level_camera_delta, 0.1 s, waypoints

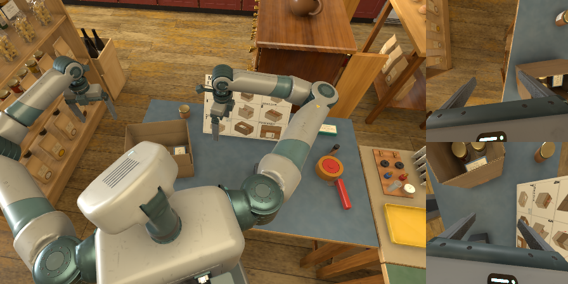R 21 809 636, 0 100 0, 35 0 94, 122. L -502 791 674, 0 100 0, 99 0 12, 122. Base. Camera 1029, -1 82 57, 100 2 0

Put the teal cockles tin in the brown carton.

R595515524500528499500 L500500500 B500500500
